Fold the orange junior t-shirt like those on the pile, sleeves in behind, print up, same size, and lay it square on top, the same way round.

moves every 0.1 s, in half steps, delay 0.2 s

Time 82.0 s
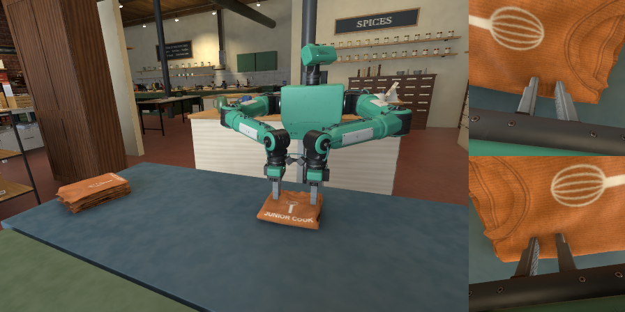C518 R534609455500600500464500407024e495544539 L565611443500600500536500593024e651549480

R501502502 L501502502
L501500502
R501502502 L501502502
hold
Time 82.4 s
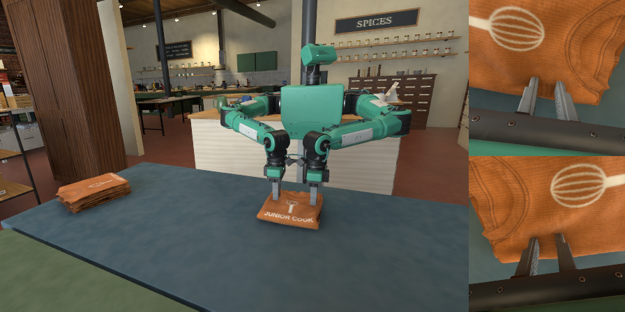C518 R534610455500600500464500407024e495545539 L565612443500600500536500593024e651549480

R501502504 L501502504
R505500514 L504502512
R508502521 L510502520
R509500526 L511500524
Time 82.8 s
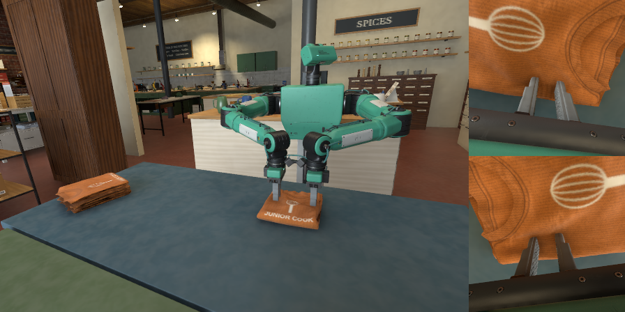C518 R535610456500600501464500407024e494545540 L565613444500600500536500593024e651550480

R511500527 L511500524
R511500527 L508502524
R511500527 L509502526
R509500526 L511502524
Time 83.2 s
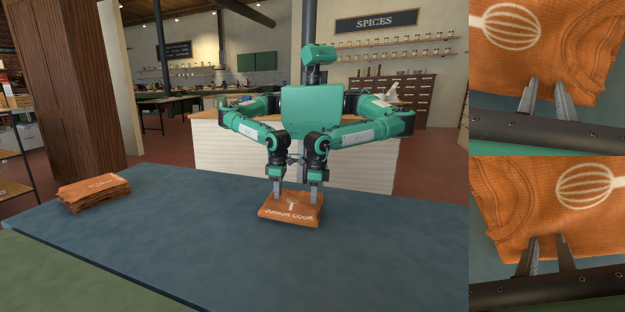C518 R537611461500600500464500407024e491545542 L567613448500600500536500593024e655550480

R511500524 L510502523
R508500517 L506502515
hold
R500498503
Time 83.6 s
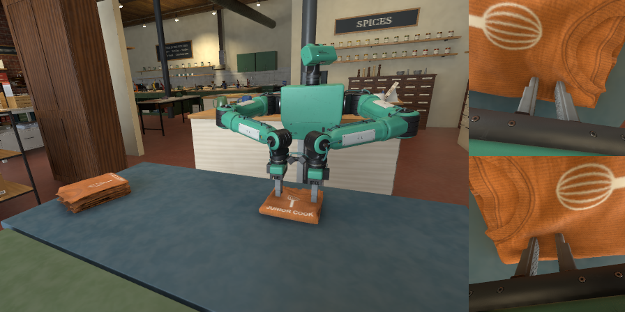C518 R538611465500600500464500407024e489546544 L568614452500600500536500593024e658551480

hold
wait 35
R501502502 L500502503
hold
R501502502 L501502502
